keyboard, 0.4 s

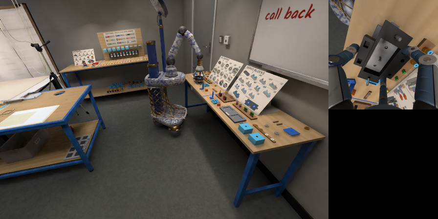R 376 610 1658, 1 100 0, 99 -1 16, 103, tips 0 -67 146, 48 27 147, -48 28 147. Base. Camera 1392, -5 53 85, 100 9 0

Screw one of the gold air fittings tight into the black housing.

> z23 thumb 0 -2 0 index 11 7 -1 middle -12 7 0
